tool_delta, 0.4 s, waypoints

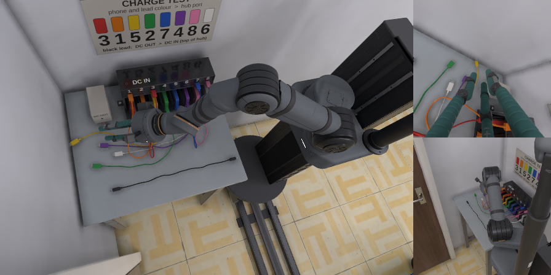R -182 824 348, -81 57 9, -57 -82 5, 28. Base. Camera 960, 16 91 39, 99 -17 0

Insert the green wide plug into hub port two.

R544492568500522485500
